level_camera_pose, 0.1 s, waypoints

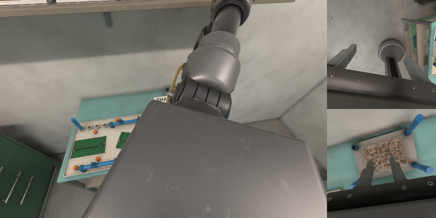R 168 549 720, -5 91 40, 99 0 13, 38. L -564 368 -224, 0 100 0, 34 0 94, 110. Base. Head -70 51. Camera 759, 0 78 63, 100 0 0
R542637430495591540599500513038 L359592194500600500534500594110 B500500500 E500500

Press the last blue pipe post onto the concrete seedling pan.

R519635420489592537596500529038 E504500
